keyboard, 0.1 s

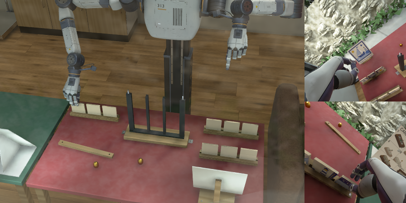R -444 1329 1605, -1 100 0, -22 0 -97, 12, tips 15 33 125, 24 61 126, 6 60 126, -10 41 66, -22 39 60. L 307 965 1419, 0 100 0, 22 0 98, 0, tips 33 -78 95, 28 -106 124, 5 -40 64, -10 -37 59, -22 -37 54. Base. Camera 1419, -2 64 77, 100 4 0

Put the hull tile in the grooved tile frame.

R> f4 x9 thumb 0 1 0 index 0 -2 0 middle 0 -2 0
